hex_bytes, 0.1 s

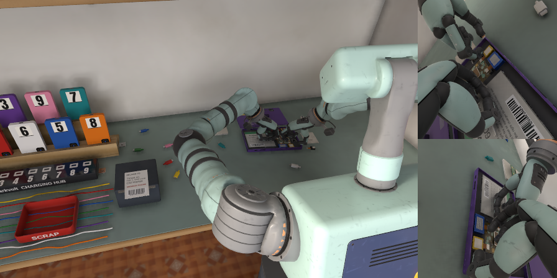R 309 660 788, 0 100 0, -93 0 37, 19, tips 14 17 91, 14 61 92, 5 36 62. L 224 682 823, 1 100 0, -100 1 -10, 0, tips 15 -34 87, 16 -46 87, 5 -37 61. Base. Camera 683, 1 63 77, 100 -1 0

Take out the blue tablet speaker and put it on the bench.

80883D8087FE7FF71DC3D800800800800800800800800800800800800800800800F9C800800800800800800800800800800800800
